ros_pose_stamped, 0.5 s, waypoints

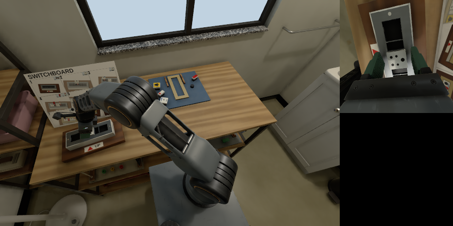R 429 464 99, -5 43 -90, 99 12 0, 60. Base. Camera 9 148 713, 55 -15 -82, -26 -97 0
pose: {position: {x: 0.4291, y: 0.4641, z: 0.0989}, orientation: {x: -0.646, y: -0.730, z: -0.149, w: 0.166}}
gripper: {position: 0.0605}
base: {forward: 0.0000, left: 0.0000, turn_left: 0.000}

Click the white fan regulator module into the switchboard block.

pose: {position: {x: 0.4866, y: 0.2912, z: 0.1107}, orientation: {x: -0.729, y: -0.663, z: -0.125, w: 0.112}}
